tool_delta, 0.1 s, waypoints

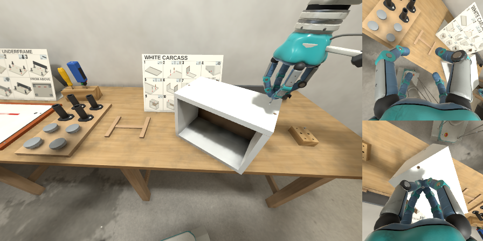R 238 153 272, -1 100 0, -92 -1 38, 0, tips 0 -6 122, 7 0 122, 0 6 122, -6 0 122. L -370 43 224, 9 82 57, 12 -57 81, 70, tips 0 41 123, 42 0 123, 0 -42 123, -41 0 123. Base. Head -15 42. Camera 429, 0 67 74, 100 0 0

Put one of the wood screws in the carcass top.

R503490505504506500500t500507496i492500496m502490494r508500496 L500500500499499501501t500500500i500500500m500500500r500500500 B500500500 E501500
